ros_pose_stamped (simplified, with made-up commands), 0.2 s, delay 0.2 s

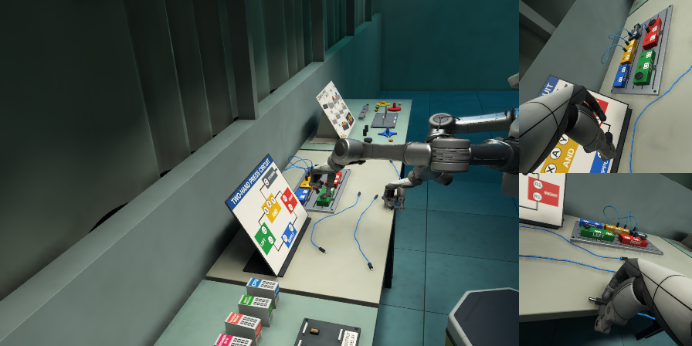R 466 322 2, 4 31 -95, 100 -6 2, 5, tips 16 31 122, 20 56 123, 7 47 77, -11 44 68. L 600 621 152, 7 25 -97, -97 24 0, 12, tips 16 -31 122, 18 -71 124, 7 -47 80, -11 -43 71. Base. Camera -299 1810 899, 66 -64 -40, -72 -69 -8
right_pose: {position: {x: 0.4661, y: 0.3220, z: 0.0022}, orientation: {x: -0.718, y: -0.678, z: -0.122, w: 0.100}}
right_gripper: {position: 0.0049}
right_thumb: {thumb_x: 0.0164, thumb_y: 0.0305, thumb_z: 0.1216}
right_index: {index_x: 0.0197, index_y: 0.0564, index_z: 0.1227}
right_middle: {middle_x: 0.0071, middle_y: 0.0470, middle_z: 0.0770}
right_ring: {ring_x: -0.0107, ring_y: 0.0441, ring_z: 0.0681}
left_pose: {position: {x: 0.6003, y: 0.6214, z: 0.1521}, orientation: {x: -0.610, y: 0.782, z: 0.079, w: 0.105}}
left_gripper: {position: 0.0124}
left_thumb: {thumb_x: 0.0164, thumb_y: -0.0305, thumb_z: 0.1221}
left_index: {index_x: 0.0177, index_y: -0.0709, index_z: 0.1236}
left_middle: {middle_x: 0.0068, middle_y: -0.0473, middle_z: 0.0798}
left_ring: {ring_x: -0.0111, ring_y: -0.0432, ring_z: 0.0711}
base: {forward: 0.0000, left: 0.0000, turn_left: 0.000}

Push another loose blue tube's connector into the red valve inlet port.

right_pose: {position: {x: 0.4680, y: 0.3221, z: 0.0081}, orientation: {x: -0.719, y: -0.677, z: -0.122, w: 0.099}}
right_gripper: {position: 0.0000}
right_thumb: {thumb_x: 0.0163, thumb_y: 0.0345, thumb_z: 0.1210}
right_index: {index_x: 0.0194, index_y: 0.0554, index_z: 0.1214}
right_middle: {middle_x: 0.0071, middle_y: 0.0468, middle_z: 0.0769}
left_pose: {position: {x: 0.6006, y: 0.6215, z: 0.1519}, orientation: {x: -0.610, y: 0.782, z: 0.079, w: 0.105}}
left_gripper: {position: 0.0121}
left_thumb: {thumb_x: 0.0167, thumb_y: -0.0304, thumb_z: 0.1221}
left_index: {index_x: 0.0173, index_y: -0.0710, index_z: 0.1236}
left_middle: {middle_x: 0.0067, middle_y: -0.0473, middle_z: 0.0799}
left_ring: {ring_x: -0.0111, ring_y: -0.0432, ring_z: 0.0707}
base: {forward: 0.0001, left: -0.0002, turn_left: 0.000}
